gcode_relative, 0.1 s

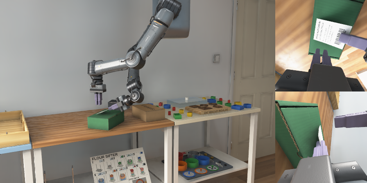R 402 20 116, 84 -34 -42, 39 -16 91, 0. L 479 44 158, 0 0 -100, -93 36 0, 10. Base. Camera 211 1791 515, 1 -99 -16, -100 -1 -2

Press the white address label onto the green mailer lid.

T1 G91 G1 X-1.2 Y1.3 Z-3.3 A0.0 B0.0 C0.0 S0.0
T2 G91 G1 X-3.1 Y-7.2 Z-7.8
